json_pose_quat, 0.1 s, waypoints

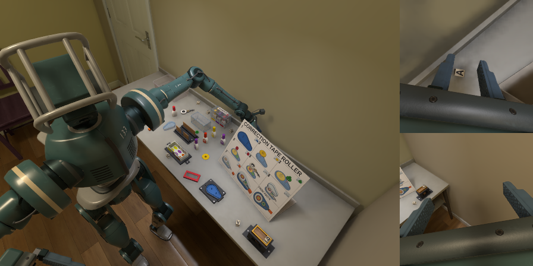R 398 -308 553, 83 38 -40, 49 -85 21, 110. L 409 694 101, 54 27 -80, 41 -91 -3, 37. Base. Camera 617 -203 1020, -39 56 -73, 82 57 0
{"right": {"position": [0.398, -0.308, 0.553], "rotation": [0.051, -0.792, -0.272, -0.544], "gripper": 0.110}, "left": {"position": [0.409, 0.694, 0.101], "rotation": [0.079, -0.928, -0.193, -0.308], "gripper": 0.037}, "base": [0.000, 0.000, 0.000]}

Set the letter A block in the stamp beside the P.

{"right": {"position": [0.398, -0.309, 0.553]}, "left": {"position": [0.395, 0.693, 0.059], "rotation": [0.073, -0.925, -0.215, -0.305]}, "base": [0.001, 0.000, 0.000]}
